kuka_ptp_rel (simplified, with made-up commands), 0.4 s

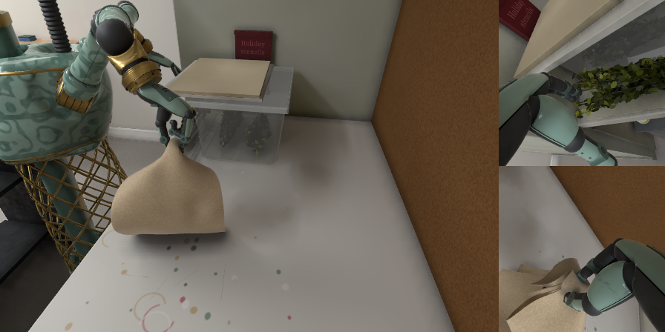R joints 144 19 -91 73 62 -60 -65, 263 -575 209, -13 -16 -98, 78 -62 0, 5, tips 12 23 104, 15 44 106, 5 38 53. L joints 129 2 91 106 92 90 -75, 324 -56 147, 0 0 -100, -100 0 0, 81, tips 13 10 103, 18 -89 104, 3 -89 105. Torso joints 552. Camera 204 -1045 482, 32 76 -57, 92 -39 1

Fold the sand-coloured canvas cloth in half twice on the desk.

R: PTP_REL {A1 -0.39, A2 9.01, A3 3.02, A4 -2.29, A5 2.91, A6 4.03, A7 -5.27}
R: GRIP(0.3)
L: PTP_REL {A1 -0.03, A2 0.35, A3 0.00, A4 0.27, A5 -0.02, A6 -0.04, A7 -0.03}
